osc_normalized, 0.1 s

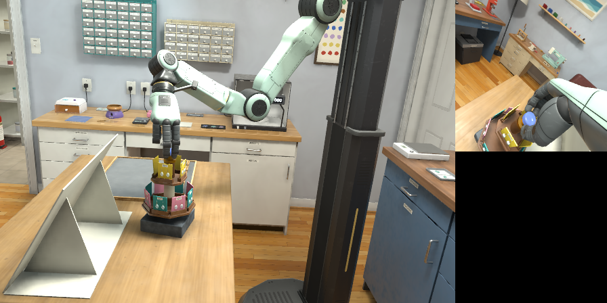R 590 255 247, 0 -1 -100, 0 100 -1, 29, tips 19 32 149, 31 79 150, 8 80 150, -13 48 80. Base. Camera 639 1329 601, -19 -93 -31, -98 18 6

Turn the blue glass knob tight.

[0.001, 0.001, -0.003, -0.002, -0.004, -0.076, 0.63, 0.001, -0.007, 0.000, 0.000, -0.012, 0.000, 0.000, -0.011, 0.000, 0.000, 0.000, 0.000, 0.000, 0.000, 0.000]
